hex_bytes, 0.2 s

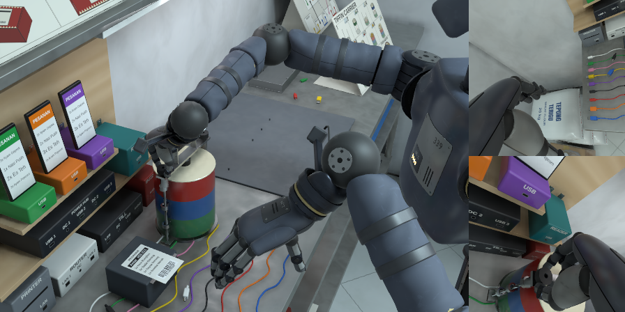R -147 747 1047, 3 99 13, -61 -9 79, 10, tips 15 30 124, 15 66 125, 6 45 63, -10 43 56, -22 41 51. L 48 599 596, 0 100 0, 100 0 9, 96, tips 15 12 123, 21 -106 124, 4 -106 125, -13 -107 122, -28 -104 102. Base. Camera 973, 1 56 83, 100 -2 0

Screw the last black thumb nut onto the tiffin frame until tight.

7FB7FF7FA80081A8B5FFF7F27A88147F2872826800800800800800800800800800800800800800800800000800800800800800800800800800800800800800800800800800800
